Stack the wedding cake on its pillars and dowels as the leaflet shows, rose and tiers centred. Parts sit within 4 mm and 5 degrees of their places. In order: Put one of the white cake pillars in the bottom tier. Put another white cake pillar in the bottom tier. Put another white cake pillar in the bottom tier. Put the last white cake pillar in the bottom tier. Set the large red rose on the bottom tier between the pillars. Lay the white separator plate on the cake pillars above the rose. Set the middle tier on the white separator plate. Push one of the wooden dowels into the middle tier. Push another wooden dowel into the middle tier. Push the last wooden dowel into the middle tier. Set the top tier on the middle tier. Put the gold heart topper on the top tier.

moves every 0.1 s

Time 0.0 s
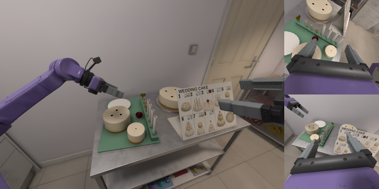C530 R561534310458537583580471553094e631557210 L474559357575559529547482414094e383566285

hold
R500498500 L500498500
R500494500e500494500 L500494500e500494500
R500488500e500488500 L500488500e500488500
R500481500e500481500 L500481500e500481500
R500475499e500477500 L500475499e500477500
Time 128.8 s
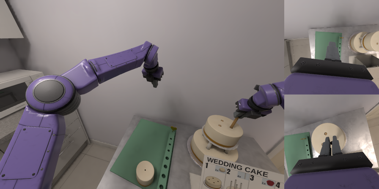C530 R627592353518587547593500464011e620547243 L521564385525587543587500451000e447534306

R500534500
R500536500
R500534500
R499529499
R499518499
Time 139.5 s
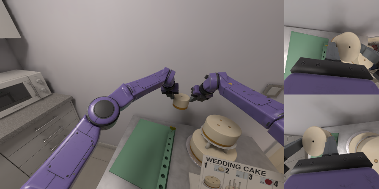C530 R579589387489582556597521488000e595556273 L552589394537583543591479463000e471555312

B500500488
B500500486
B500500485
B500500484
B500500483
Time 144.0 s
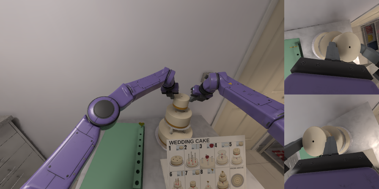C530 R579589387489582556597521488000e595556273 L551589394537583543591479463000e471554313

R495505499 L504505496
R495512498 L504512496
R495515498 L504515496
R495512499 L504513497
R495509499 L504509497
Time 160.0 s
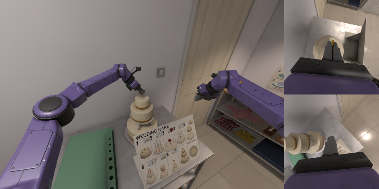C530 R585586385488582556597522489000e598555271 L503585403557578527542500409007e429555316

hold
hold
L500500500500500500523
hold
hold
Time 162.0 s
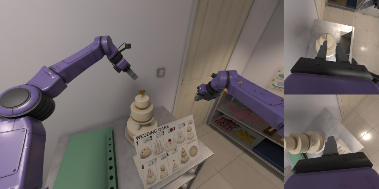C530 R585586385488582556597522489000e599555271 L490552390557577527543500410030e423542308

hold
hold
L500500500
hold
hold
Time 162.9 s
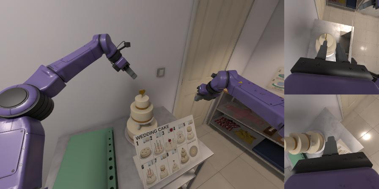C530 R585586385488582556597522489000e598555271 L490551390557578527543500409030e422541307

done
